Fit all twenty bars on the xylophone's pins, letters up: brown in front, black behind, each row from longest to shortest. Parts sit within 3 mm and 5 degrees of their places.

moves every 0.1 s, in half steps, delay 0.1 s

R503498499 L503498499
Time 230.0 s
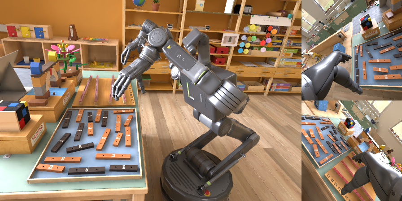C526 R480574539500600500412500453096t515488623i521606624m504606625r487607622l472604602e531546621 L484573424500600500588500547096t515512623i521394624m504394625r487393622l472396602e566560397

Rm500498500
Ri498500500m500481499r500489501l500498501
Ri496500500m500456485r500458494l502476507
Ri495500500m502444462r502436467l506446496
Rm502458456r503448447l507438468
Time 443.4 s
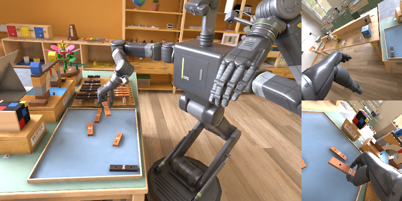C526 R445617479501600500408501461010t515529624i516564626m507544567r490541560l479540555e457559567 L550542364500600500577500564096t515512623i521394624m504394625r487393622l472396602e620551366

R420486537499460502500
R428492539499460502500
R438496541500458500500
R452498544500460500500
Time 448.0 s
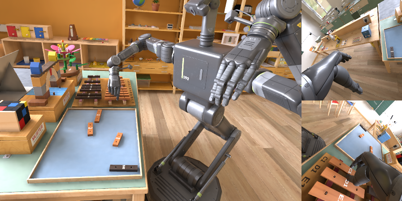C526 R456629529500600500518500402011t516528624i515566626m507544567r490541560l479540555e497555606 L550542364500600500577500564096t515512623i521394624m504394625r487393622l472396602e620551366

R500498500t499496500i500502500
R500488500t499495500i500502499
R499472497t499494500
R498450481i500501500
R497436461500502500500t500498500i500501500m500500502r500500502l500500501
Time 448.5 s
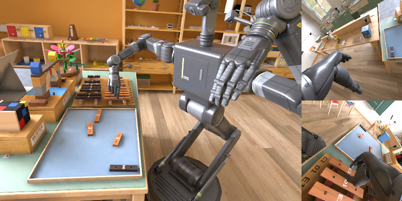C526 R456626529500600500518500402016t515524624i515568625m507544567r490541560l479540555e497555607 L550542364500600500577500564096t515512623i521394624m504394625r487393622l472396602e620551366

R497440428t501501500m500500504r500499503l500500502
R496456398500504500500t500502501m499500505r500499504l500500503
R494478378500506500500m499500504l500500502
R493492375500506500500t500501500r500500502l500500502
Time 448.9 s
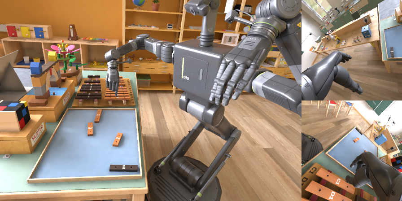C526 R456615513500600500517500401017t515524624i516569625m506543571r490540564l478540557e485555600 L551542364500600500577500564096t515512623i521394624m504394625r487393622l472396602e620551366

R498498375500506500500m500500502r500500502
R502500377500506500500
R504498376500506500500l500499501e416502411
R507498375499506502500
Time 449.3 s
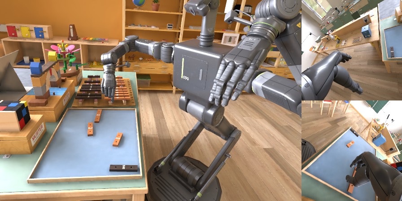C526 R455615488500600501513501401016t515525624i516569625m506543574r490540566l478540559e467557583 L550542364500600500577500564096t515512623i521394624m504394625r487393622l472396602e620551366

R510496378
R516500379498504499500
R520500379498504499500l501500500
R524498381499504502500
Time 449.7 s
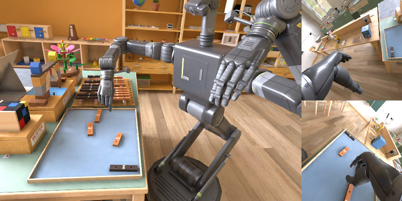C526 R457615464501600501510500400016t515525624i516569625m506543574r490540566l478539559e455557561 L550542364500600500577500564096t515512623i521394624m504394625r487393622l472396602e620551366

R529498379499504502500
R532498382e477496382
R537498382498504499500e485496378
R540496384497504501500e495496380
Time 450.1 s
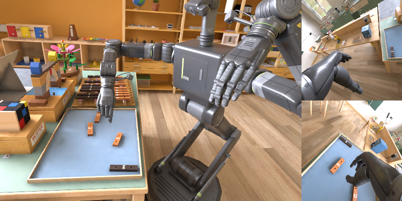C526 R463615440500600501508501400016t515525624i516569625m506543574r490540566l479539559e449557537 L550542364500600500577500564096t515512623i521394624m504394625r487393622l472396602e620551366

R543498387e504502380
R544498390499502502500e512502382
R547502389e521506382
R549508388e529510383
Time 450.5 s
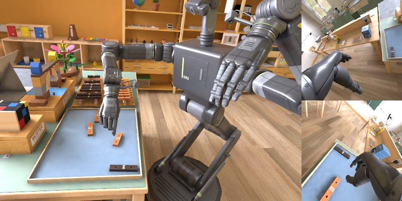C526 R471615416500600501506501400016t515525624i516569625m506543574r490540566l479539559e451557513 L550543364500600500577500564096t515512623i521394624m504394625r487393622l472396602e620551366

R547528398497502501500e537520391
R543550410
R530560437498502499500
R518562462
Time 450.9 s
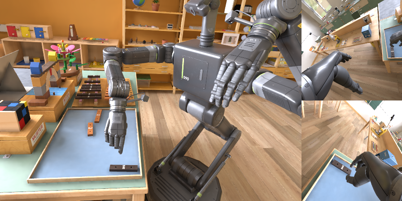C526 R481622396500600500505500400016t515525624i516569625m506543574r490540566l479539559e459563493 L550542363500600500577500564096t515512623i521394624m504394625r487393622l472396602e620551366

R507550486
R504532497499500502500
R499514502
hold
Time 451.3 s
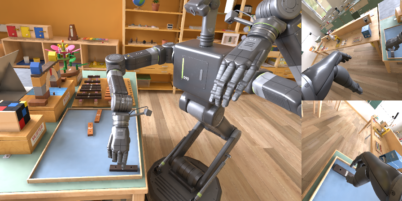C526 R482631392500600501505501400016t515525624i516569625m506543574r490540566l479539559e461567491 L550542364500600500577500564096t515512623i521394624m504394625r487393622l472396602e620551366

hold
hold
hold
R500496504
R501496507
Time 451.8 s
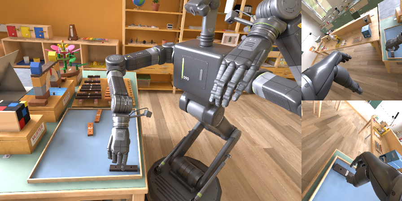C526 R482632392500600500505500400016t515525624i516569625m506543574r490540566l479539559e461568491 L550542364500600500577500564096t515512623i521394624m504394625r487393622l472396602e620551366

hold
hold
hold
R499512502
R498524504
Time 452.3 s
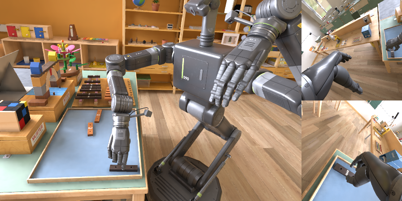C526 R482632393500600500505500400016t515525624i516569625m506543574r490540566l479539559e461568491 L550542364500600500577500564096t515512623i521394624m504394625r487393622l472396602e620551366

R500530504
R501522503
R501512503
hold
